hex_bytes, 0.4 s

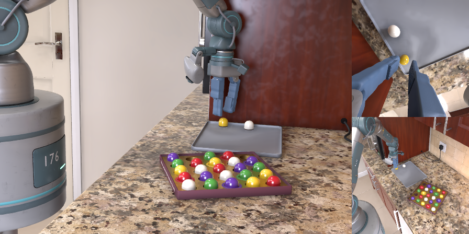R 132 310 1395, -1 100 0, -81 -1 -58, 27. Camera 361, 1 23 97, 100 -2 0

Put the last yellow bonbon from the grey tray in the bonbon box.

8057CA8FA800800800B45
